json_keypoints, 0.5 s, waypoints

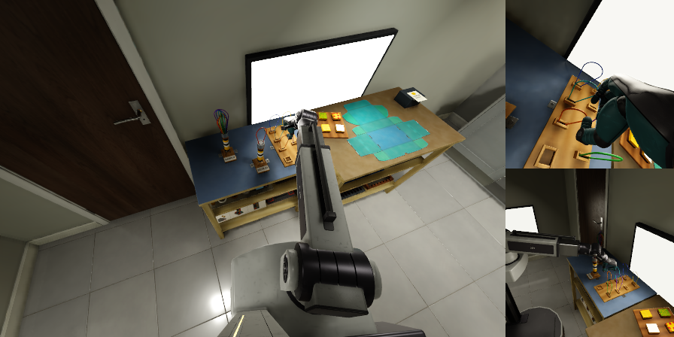R 714 -68 150, 0 1 -100, 99 13 0, 13, tips 17 25 104, 17 70 105, 6 37 87, -9 31 78, -18 32 70. Base. Camera 24 165 892, 55 -4 -84, -8 -100 0
{"arm": {"points": [713.9, -69.2, 269.7, 697.3, -70.5, 149.7, 730.0, -66.3, 149.7], "thumb": [17.0, 25.4, 103.7], "index": [17.4, 70.0, 105.4], "middle": [6.4, 36.6, 86.5], "ring": [-8.6, 31.3, 78.5], "little": [-18.1, 32.0, 70.2]}, "base": [0.0, 0.0, 0.000]}

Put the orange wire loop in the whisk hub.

{"arm": {"points": [713.8, -69.0, 264.9, 697.6, -70.6, 144.8, 730.5, -66.4, 144.9], "thumb": [16.9, 25.3, 103.6], "index": [17.3, 70.1, 105.4], "middle": [6.1, 36.3, 86.0], "ring": [-8.6, 31.2, 78.0], "little": [-17.9, 32.0, 70.2]}, "base": [0.0, -0.1, 0.000]}
